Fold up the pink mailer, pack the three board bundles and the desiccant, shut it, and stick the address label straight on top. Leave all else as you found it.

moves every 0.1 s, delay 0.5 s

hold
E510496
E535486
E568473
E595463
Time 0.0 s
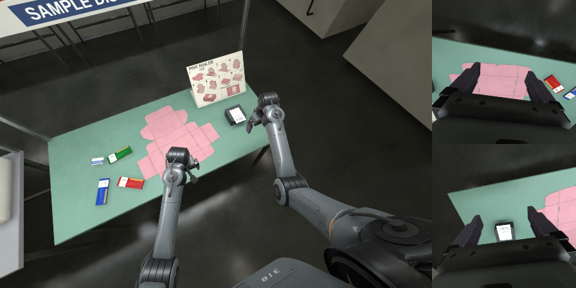C566 R554691360500600500410500456094e564643270 L465697302500600500410500456094e459646211 E474565

E606459
E596462
E568473
hold
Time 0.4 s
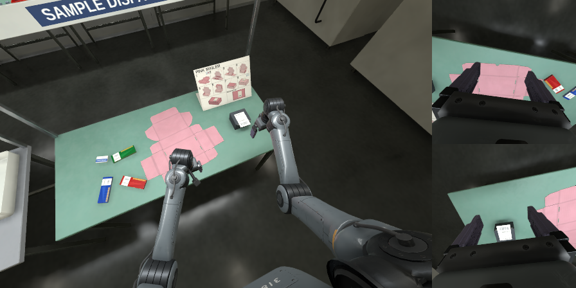C564 R564691355500600500407500464094e566644265 L470698304500600500407500464094e458646214 E479564

hold
hold
hold
hold
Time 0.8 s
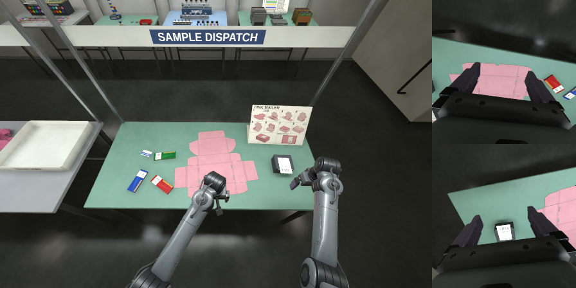C554 R609694314500600500400500506094e573647231 L502701307500600500400500506094e453649230 E503554

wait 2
B499498505
B498493518
B497485535
B496479549
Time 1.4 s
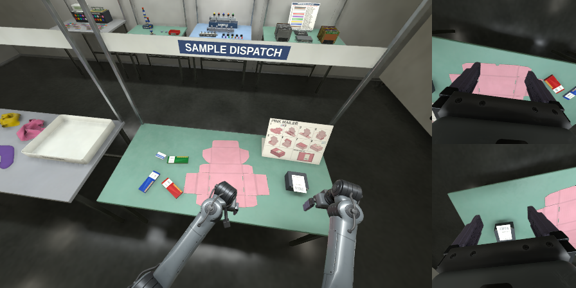C552 R616695304500600500401500514094e573647224 L509702306500600500401500514094e453650234 E508552

B495475559
B495473565
B495473565
B495475558
B496479547
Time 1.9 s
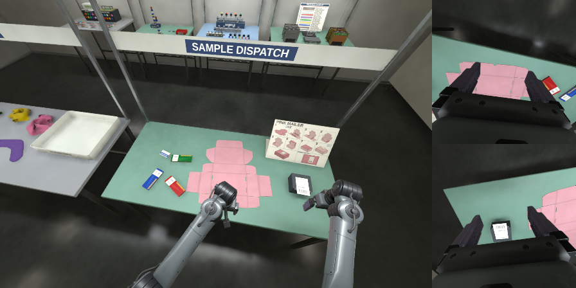C552 R615695304500600500401500514094e573647224 L509702306500600500401500514094e454650234 E508552

B497486534
B499495517
hold
hold
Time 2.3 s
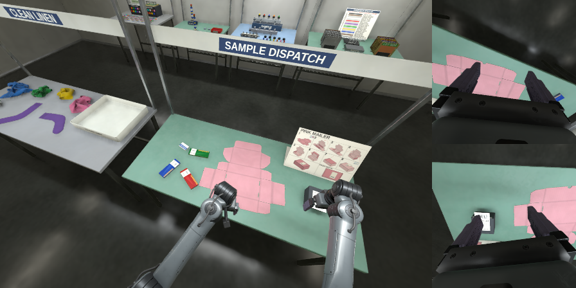C552 R616695304500600500401500514094e573647224 L509702306500600500401500514094e454650234 E508552

hold
hold
hold
L506494510503515505491
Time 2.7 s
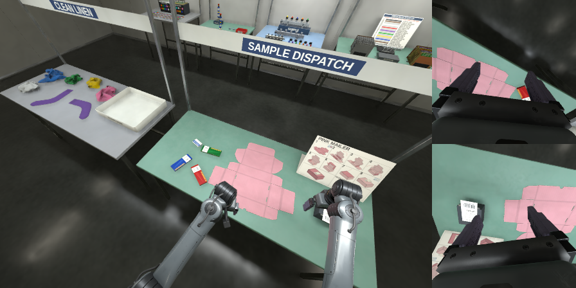C552 R616695304500600500401500514094e573647224 L509702306500600500401500514094e453650234 E508552

R500500500500500500468 L512488520506530510481
L515485525507535512500
L514486523506535512472
L515485523506535511500
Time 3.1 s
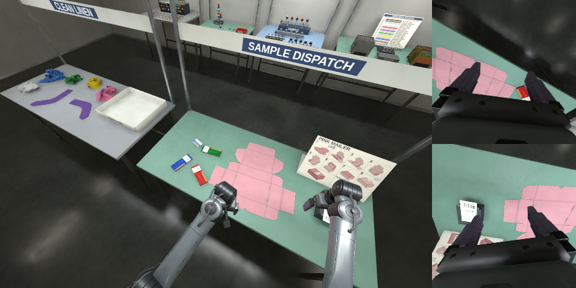C552 R616695304500600500401500514094e573647224 L509702306500600500401500514094e454650234 E508552

L516485524507534511488
L516485525507534512500
L516485524506535512491
L517485524506535511500
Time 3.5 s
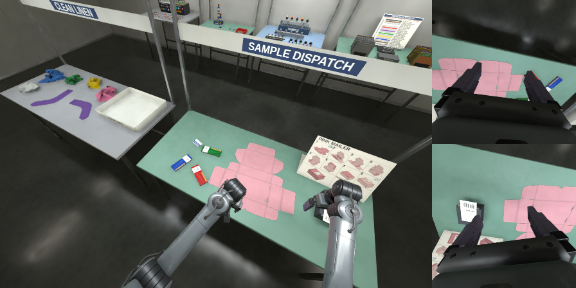C552 R616695304500600500401500514094e573647224 L513697313489599509413486547082e454646244 E508552

L517485524507534511490
L517485524507534511500
L518485524506535511491
L519485524506535511500
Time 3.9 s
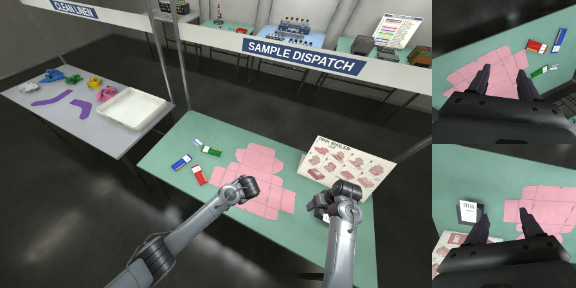C552 R616695304500600500401500514062e573647224 L520691323481594527453467582056e457638256 E508552

L519485523507534512491
L519485523507535512500
L520485522506535511491
L520484522506534511500
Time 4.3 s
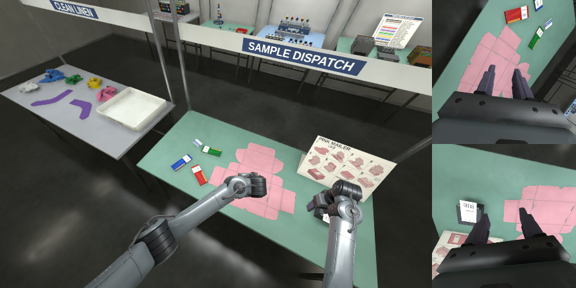C552 R616695304500600500401500514062e573647224 L527684334484587546507454589037e458629266 E508552

L520485521506534511490
L520485521506535511500
L518486519506533511500
L511491512504520506500
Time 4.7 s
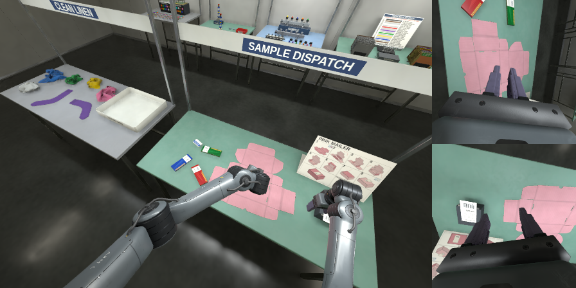C552 R616695304500600500401500514062e573647224 L536678344498580560558452566019e459618276 E508552

hold
L501501499500501500500
hold
hold
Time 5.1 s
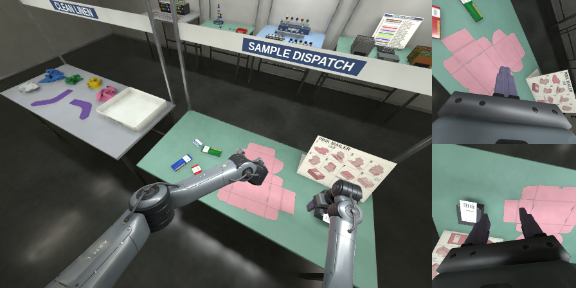C552 R616695304500600500401500514062e573647224 L545671354517575563590462521000e459606282 E508552

R500499501
R500498505501498499500
R500497510502496497500
R500495515502494495500
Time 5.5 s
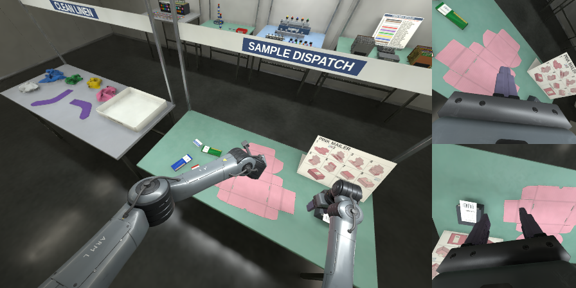C552 R616695304500600500401500514062e573647224 L547669357524574562594467503000e460602284 E508552

R500493520503492494500
R499491524504490493500
R498489528505488492500
R496488532506486491500
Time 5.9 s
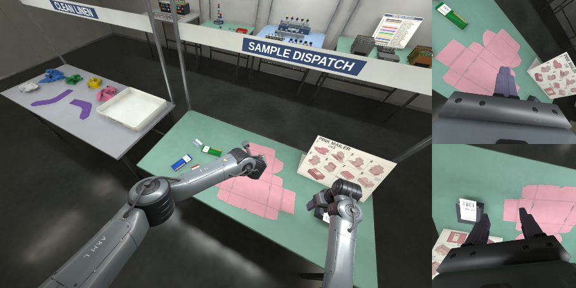C552 R616694306501600501401501512062e573647225 L548669357524574562594467503000e460602284 E508552

R495487535506483490500
R494486537506482488500
R492485539506481487500
R490486538505479487500
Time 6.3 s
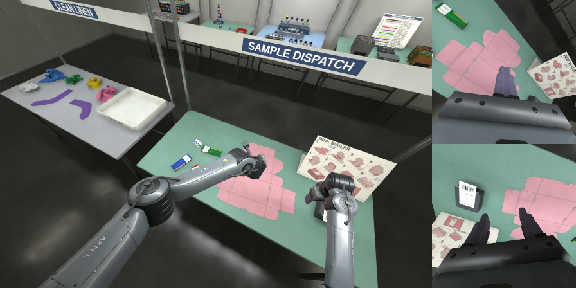C552 R615691315511599507401511499062e576646227 L548669357524574562594467503000e460602284 E508552

R489487538505478486500
R488489536505477485500
R488492533504475485500
R488496530503474485500
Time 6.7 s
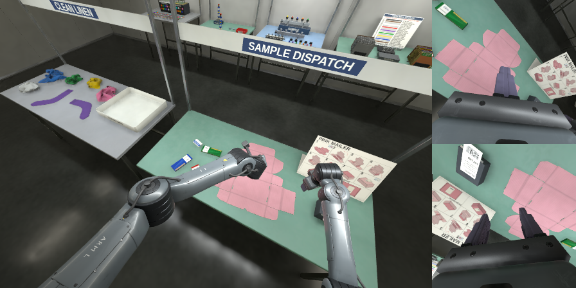C552 R613685331524595520407528476062e581642231 L548669357524574562594467503000e460602284 E508552

R490500526502474484500e518483509
R493504522500474484500e520481509
R498508516498475485500e519481508
R502513509496475485500e518482506
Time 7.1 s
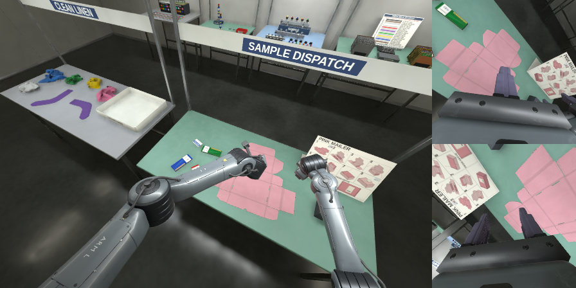C552 R608680347535587536429549450062e587636237 L548669357524574562594467503000e460602284 E508552

R508517503494475485500e519481504
R512519499493476486500e518480504
R514517497493476487500e518478505
R512514496492476488500e516477506
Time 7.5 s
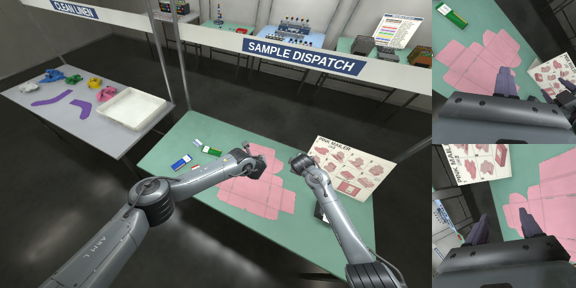C552 R604680358537578551467562429062e594629241 L548669357524574562594467503000e460602284 E508552

R508510496491476490500e513476507
R502504498491475492500e510475509
R498499500492475493500e508474511
R496496500492476494500e506473511 L500500500
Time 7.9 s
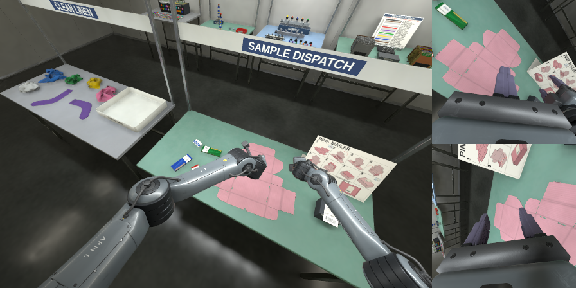C552 R608688359534574557510558419062e602620243 L548669357524574562594467503000e460602284 E508552

R497494497491478494500e504473512
R501492494490479494500e503472511
R506491490489481495500e503472510
R512491487489483495500e503473508
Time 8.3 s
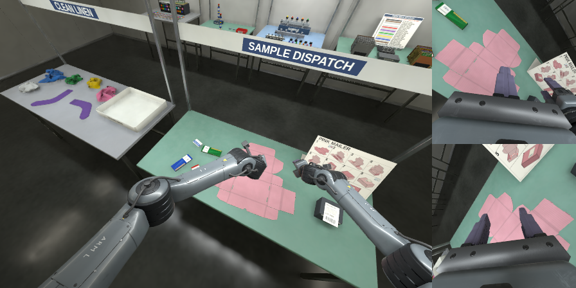C552 R611691358523577559548543424062e608610246 L548669357524574562594467503000e460602284 E508552

R516490484489486495500e503474506
R520489483489488496500e502475505
R522488482490490497500e503476504
R524487481490492497500e503478502
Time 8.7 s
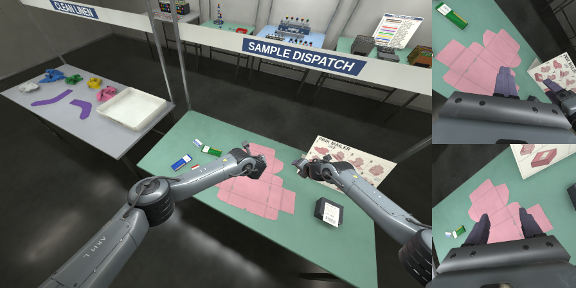C552 R610688356511584553575528440062e610598251 L548669357524574562594467503000e460602284 E508552

R525487480490494497500e502480502
R525486481491495497500e502482501
R523486482492496497500e502483500
R521487484493497498500e501485500
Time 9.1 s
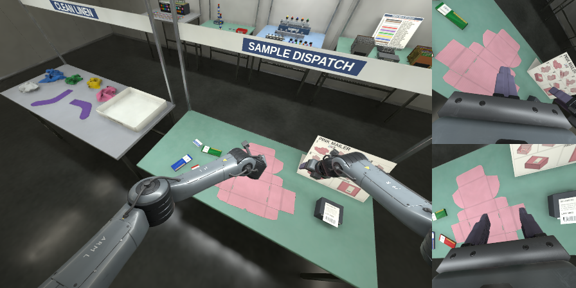C552 R618684349507591541587514453062e612587254 L548669357524574562594467503000e460602284 E508552

R519489485494498499500e501487500
R517489487495499499500e502489500
R513491489496500499500e502490500
R510494492497500499500
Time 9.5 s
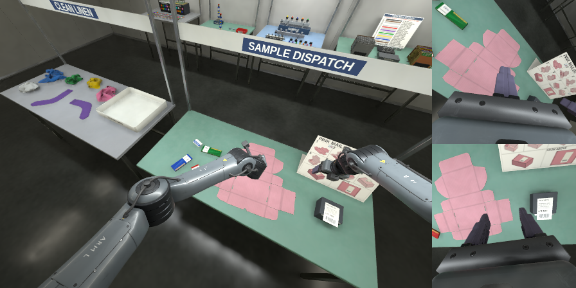C552 R629678340508595529592504461062e613577254 L548669357524574562594467503000e460602284 E508552

R506496495
R503498497499500500500
hold
hold
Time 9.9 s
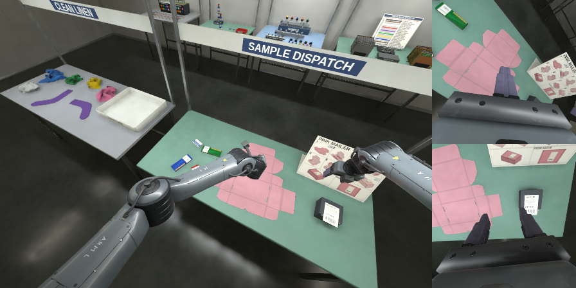C552 R637673334509597521593499463062e614571254 L548669357524574562594467503000e460602284 E508552

hold
hold
hold
R500503500 L500503500
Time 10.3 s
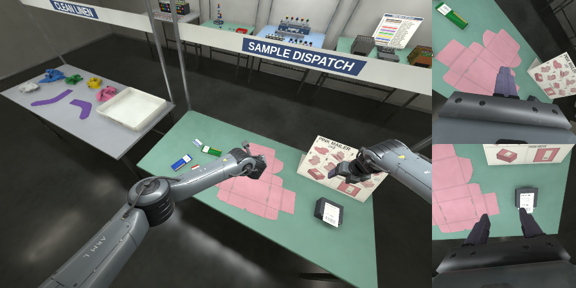C552 R639671332510598519593498463062e615569253 L548669357524574562594467503000e460602284 E508552

R500506500e499506501 L500507500e500506500
R500510500e499511501 L500511500e500511500
R500514500e500514500 L500513500e499515501
R500517500e500517500 L500516500e500517501
R500520500e500520500 L500520500e500520500
R500522500e499522501 L500523500e500521499
R500524500e499523501 L500525500e501521499
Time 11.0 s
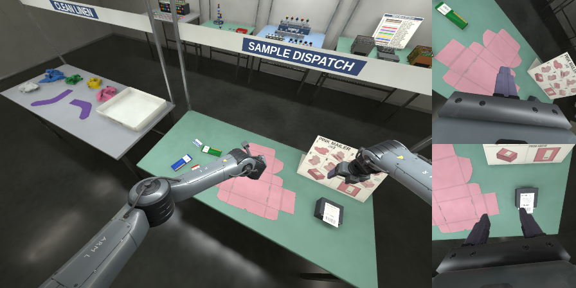C552 R639672332510598519593498463062e615570254 L548670357524574562594467503000e460602284 E508552

R500523500e499522501 L500523500e501521499
R500521500e500521500 L500520500e500520500
R500519500e500520500 L500519500e500520500
R500519500e500519500 L500519500e500519500
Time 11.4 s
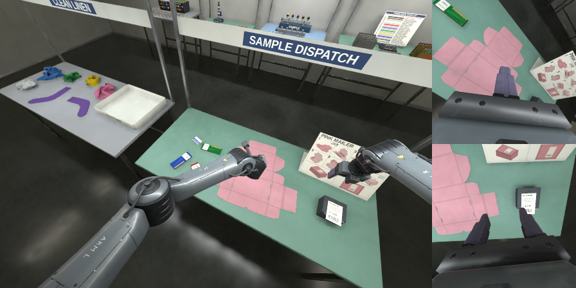C552 R639671332510598519593498463062e614569254 L548669357524574562594467503000e460602284 E508552

R500518500e500518500 L500519500e500519500
R500519500e500519500 L500519500e500519500
R500519500e500519500 L500519500e500519500
R500519500e500519500 L500519500e500519500
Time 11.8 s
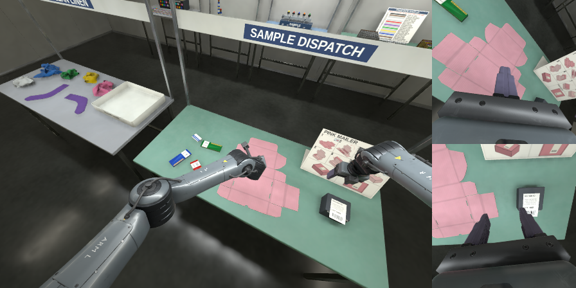C552 R639673332510598519593498463062e614571254 L548671357524574562594467503000e460603284 E508552

R500518500e500519500 L500518500e500519500
R500517500e500517500 L500517500e500518501
R500519500e500519500 L500519500e500519501
R500522500e500522500 L500522500e500521500
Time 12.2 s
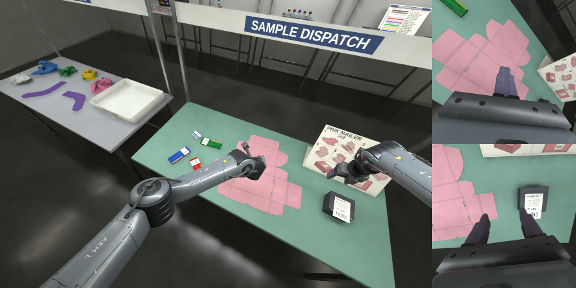C552 R639673332510598519593498463062e614571254 L548671357524574562594467503000e460603283 E508552

R500521499e500521500 L500521500e500521500
R500521500e500521500 L500521500e500521500
R500520500e500521500 L501520500e500521500
R500520500e500520500 L500519499e500520500
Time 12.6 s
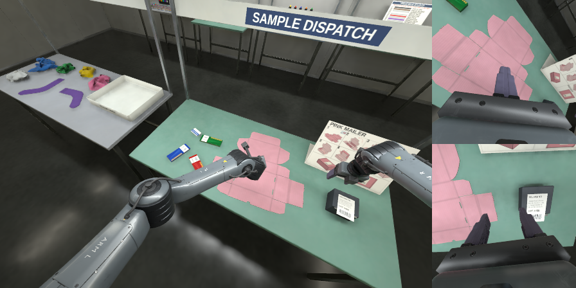C552 R639673332510598519593498463062e614570254 L547671357524574562594467503000e460603284 E508552

R500519500e499519500 L500519500e500519500
R500519500e499519500 L500519501e500519500
R499520500e500520500 L500520500e500520500
R500519500e500520500 L500520499e499520500
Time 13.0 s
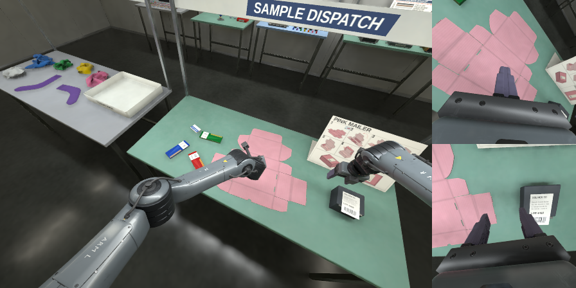C552 R639673332510598519593498463062e614570254 L547671357524574562594467503000e460603284 E508552

R500518500e500519500 L500519500e499519500
R500519500e500519500 L500519500e500519500
R500520500e499520501 L500519500e500519500
R500519500e499519500 L500518500e500518500
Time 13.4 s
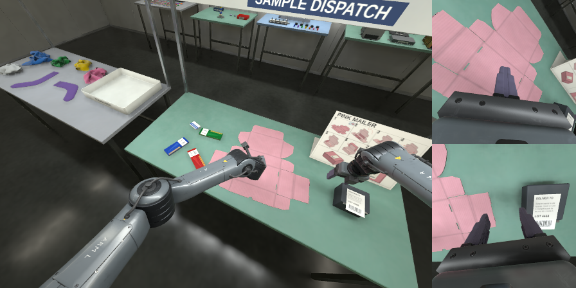C552 R639673332510598519593498463062e614570254 L548671357524574562594467503000e460603284 E508552

R500518500e500518500 L500518500e500518500
R500517500e500518500 L500518500e500518500
R500517500e500517500 L500518500e500518500
R500518500e500518500 L500518500e500518501
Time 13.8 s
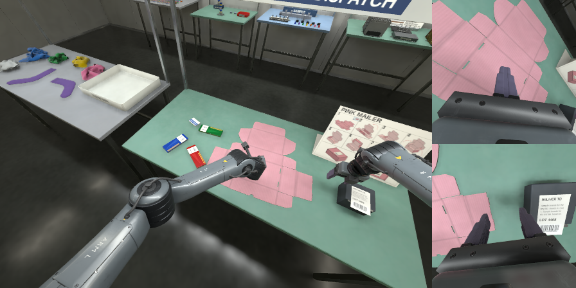C552 R639673332510598519593498463062e614570254 L548671357524574562594467503000e460603284 E508552

R500520500e500520500 L500519500e500520501
R500521500e500521500 L500521500e500522500
R500520500e500520500 L500520500e499521500
R500517500e500518500 L500517500e499519501
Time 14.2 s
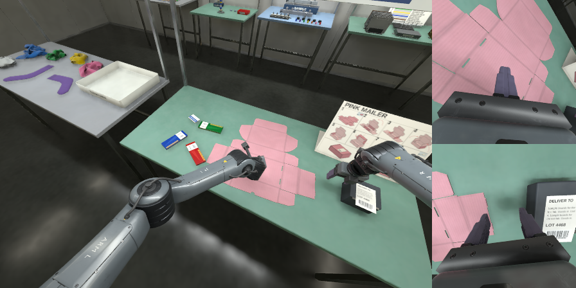C552 R639673332510598519593498463062e614571254 L548671357524574562594467503000e460603283 E508552

R500513500e501515499 L500513500e499516501
R500509500e501511499 L500509500e499512501
R500506500e500507499 L500506500
hold
